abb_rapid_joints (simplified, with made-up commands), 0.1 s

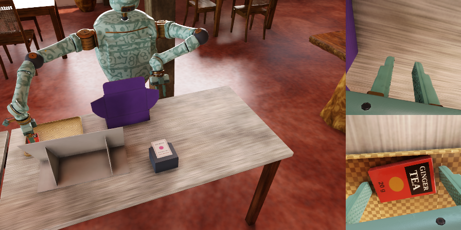R joints 89 74 -109 59 125 -74 -96, 432 -637 22, 1 1 -100, -99 -15 -2, 100. L joints 111 29 -123 136 80 -84 138, 391 118 100, 36 -1 -93, 1 100 0, 28. Torso joints 286. Base. Camera 1643 -298 1020, -72 28 -63, 36 93 1
T_ROB_R: MoveAbsJ [88.7,73.8,-109.4,58.9,125.4,-73.7,-96.1], v10, fine, tool0;
T_ROB_R: g_MoveTo 100.0;
T_ROB_L: MoveAbsJ [111.3,29.3,-123.1,135.8,79.9,-84.0,138.3], v10, fine, tool0;
T_ROB_L: g_MoveTo 27.9;
Set_torso [286.4];
Set_base [0.0,0.0,0.0];

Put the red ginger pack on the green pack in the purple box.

T_ROB_R: MoveAbsJ [88.1,73.2,-109.3,58.0,125.8,-73.5,-96.5], v40, fine, tool0;
T_ROB_R: g_MoveTo 77.0;
T_ROB_L: MoveAbsJ [111.3,29.3,-123.1,135.7,79.9,-84.0,138.3], v10, fine, tool0;
Set_base [0.0,0.1,0.0];
